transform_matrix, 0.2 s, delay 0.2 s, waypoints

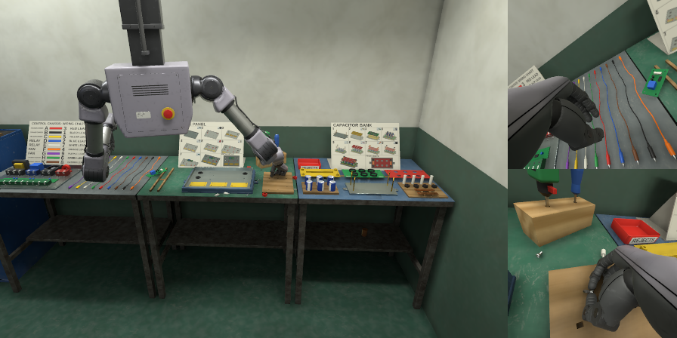R 381 -588 790, 24 27 -93, 62 -78 -7, 1, tips 16 31 107, 21 51 108, 5 43 70, -11 40 62, -27 38 57. L 460 309 1008, 0 0 -100, -100 0 0, 19, tips 15 -30 124, 22 -63 125, 5 -64 125, -12 -63 122, -32 -65 109. Base. Camera -1302 -136 1599, 90 -18 -40, -20 -98 -1
right matrix: 0.750 0.617 0.238 0.381 0.559 -0.784 0.269 -0.588 0.352 -0.069 -0.933 0.790; gripper: 0.001; thumb: 0.016 0.031 0.107; index: 0.021 0.051 0.108; middle: 0.005 0.043 0.070; ring: -0.011 0.040 0.062; little: -0.027 0.038 0.057
left matrix: -0.002 -1.000 -0.003 0.460 -1.000 0.002 0.002 0.309 -0.002 0.003 -1.000 1.008; gripper: 0.019; thumb: 0.015 -0.030 0.124; index: 0.022 -0.063 0.125; middle: 0.005 -0.064 0.125; ring: -0.012 -0.063 0.122; little: -0.032 -0.065 0.109
base: 0.000 0.000 0.000

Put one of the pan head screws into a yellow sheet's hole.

right matrix: 0.751 0.616 0.238 0.381 0.558 -0.785 0.269 -0.588 0.352 -0.069 -0.933 0.791; gripper: 0.000; thumb: 0.016 0.035 0.107; index: 0.021 0.049 0.107; middle: 0.005 0.043 0.069; ring: -0.011 0.040 0.061; little: -0.027 0.038 0.055
left thumb: 0.015 -0.030 0.125; middle: 0.005 -0.063 0.125; ring: -0.012 -0.062 0.122; little: -0.032 -0.064 0.109
